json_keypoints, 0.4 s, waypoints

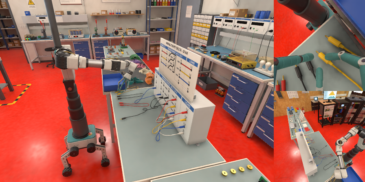R 466 25 845, -58 -21 -79, 74 26 -62, 27, tips 0 -20 200, 17 10 199, -18 10 200. Base. Camera 248 -1415 1619, 24 85 -48, 96 -28 -1
{"arm": {"points": [535.1, 50.0, 939.4, 448.1, 18.6, 859.4, 483.3, 30.9, 830.2], "thumb": [0.0, -19.9, 199.9], "index": [17.1, 10.0, 199.3], "middle": [-17.7, 10.3, 199.7]}, "base": [0.0, 0.0, 0.000]}

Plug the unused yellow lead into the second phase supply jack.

{"arm": {"points": [528.4, 47.7, 908.3, 441.2, 16.3, 828.4, 476.7, 28.8, 799.0], "thumb": [0.0, -20.2, 199.9], "index": [17.6, 10.1, 199.4], "middle": [-18.0, 10.6, 199.8]}}
